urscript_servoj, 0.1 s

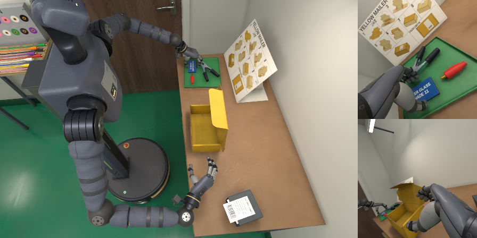R joints -8 42 3 86 138 -63 -39, 446 -284 1020, 0 96 -27, 91 11 39, 70, tips 15 4 124, 21 90 125, 4 89 125, -13 90 121, -27 92 108. L joints 14 65 -36 90 51 -34 17, 515 436 886, 2 3 -100, -99 11 -2, 62, tips 15 -8 124, 21 -85 125, 4 -85 125, -12 -86 122, -28 -88 109. Torso joints 829. Base. Camera 360 -575 1901, 2 51 -86, 99 -10 -4
servoj([-0.1387, 0.7291, 0.0548, 1.4930, 2.4167, -1.0947, -0.6887]) # right
rq_move(69) # right
set_thumb([0.015, 0.004, 0.124]) # right
set_index([0.021, 0.090, 0.125]) # right
set_middle([0.004, 0.089, 0.125]) # right
set_ring([-0.013, 0.090, 0.121]) # right
set_little([-0.027, 0.092, 0.108]) # right
servoj([0.2485, 1.1346, -0.6366, 1.5786, 0.8973, -0.5968, 0.2976]) # left
rq_move(91) # left
set_thumb([0.015, -0.008, 0.124]) # left
set_index([0.021, -0.085, 0.125]) # left
set_middle([0.004, -0.085, 0.125]) # left
set_ring([-0.012, -0.086, 0.122]) # left
set_little([-0.028, -0.088, 0.109]) # left
set_torso([0.829])
set_base([0.000, 0.000, 0.0000])

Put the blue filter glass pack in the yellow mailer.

set_thumb([0.015, 0.005, 0.124]) # right
set_index([0.021, 0.089, 0.126]) # right
set_middle([0.004, 0.088, 0.125]) # right
set_little([-0.028, 0.092, 0.108]) # right
servoj([0.2410, 1.1013, -0.6475, 1.5351, 0.8789, -0.5656, 0.2830]) # left
set_base([0.000, 0.000, -0.0002])
